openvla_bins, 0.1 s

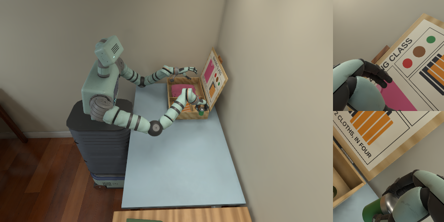R 239 -9 1298, 12 69 71, 97 -23 6, 28, tips 12 19 104, 17 59 105, 3 60 106. L 198 -265 1429, 80 45 41, -60 57 56, 52, tips 12 -7 104, 18 -72 105, 4 -72 105. Base. Camera 1042, 2 -72 -70

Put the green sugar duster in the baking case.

130 121 136 128 127 127 41 128 128 128 128 128 128 128 128 128 128 128 128 128 128 128 165 128 128 128 128 128 128 128 128 128 128 128 128
